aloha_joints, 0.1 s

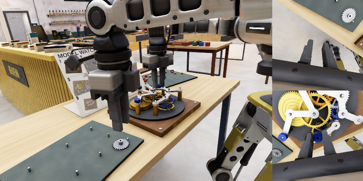R joints 93 26 -89 100 -87 91 -44, 425 -62 130, 0 0 -100, -88 -48 0, 21. L joints 109 37 -113 70 -72 85 5, 548 265 167, 0 0 -100, -40 -92 0, 22. Torso joints 426. Base. Camera 506 600 363, 1 -93 -36, -100 1 -7
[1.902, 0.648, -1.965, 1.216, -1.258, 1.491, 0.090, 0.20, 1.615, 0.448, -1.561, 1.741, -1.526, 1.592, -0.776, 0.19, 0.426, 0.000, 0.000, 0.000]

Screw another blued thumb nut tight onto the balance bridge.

[1.902, 0.648, -1.965, 1.216, -1.257, 1.491, 0.090, 0.20, 1.612, 0.364, -1.558, 1.657, -1.529, 1.595, -0.933, 0.00, 0.426, 0.000, 0.000, 0.000]
